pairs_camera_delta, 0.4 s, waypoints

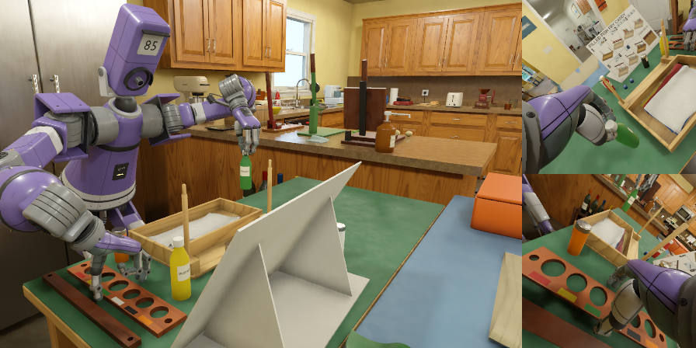R -287 225 704, -1 97 25, 62 -19 76, 76, tips 15 1 124, 23 92 125, 6 92 125, -10 40 66. L -50 -76 1112, -1 96 26, -60 -22 77, 12, tips 14 -33 124, 24 -61 125, 6 -60 125, -10 -43 56. Base. Camera 424, 1 -97 -26

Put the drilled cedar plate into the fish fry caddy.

R: position x=-1 y=+8 z=+2 rotation rx=-0.1 ry=+0.0 rz=+0.0 thumb thumb_x=+0 thumb_y=+0 thumb_z=+0 index index_x=+0 index_y=+0 index_z=+0 middle middle_x=+0 middle_y=+0 middle_z=+0 ring ring_x=+0 ring_y=+0 ring_z=-1 | L: position x=+0 y=-1 z=+0 grip=-12 thumb thumb_x=+3 thumb_y=-21 thumb_z=-7 index index_x=-2 index_y=+12 index_z=-4 middle middle_x=+0 middle_y=+10 middle_z=-5 ring ring_x=+0 ring_y=+0 ring_z=+0
